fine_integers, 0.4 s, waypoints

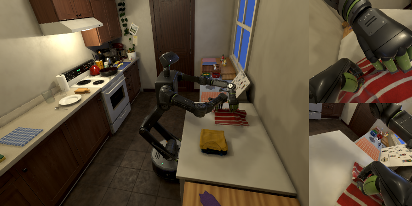R 483 -3 898, -2 1 -100, -10 100 1, 0, tips 16 44 122, 21 59 125, 5 58 124, -13 56 122, -28 57 109. L 607 7 896, -1 -1 -100, -12 99 -1, 1, tips 16 -44 122, 21 -60 125, 4 -60 124, -13 -58 122, -28 -59 109. Base. Camera 335 -1423 1795, -27 83 -49, 96 25 -11
48277,-317,89822,1528,-31194,-207,13,1604,4365,12223,2063,5931,12514,453,5826,12439,-1271,5599,12197,-2752,5669,10942,60665,654,89635,1837,-31286,225,82,1604,-4438,12172,2064,-6028,12500,375,-6013,12409,-1297,-5812,12248,-2799,-5870,10937,0,0,0

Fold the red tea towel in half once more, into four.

48274,-327,92086,1524,-31177,-205,0,1728,5958,11524,2017,4730,12093,477,5472,12309,-1267,5466,12184,-2741,5695,10942,60667,632,91889,1841,-31264,49,0,1723,-5771,11593,2018,-4934,12092,437,-5630,12271,-1254,-5703,12147,-2787,-5939,10939,30,-4,0
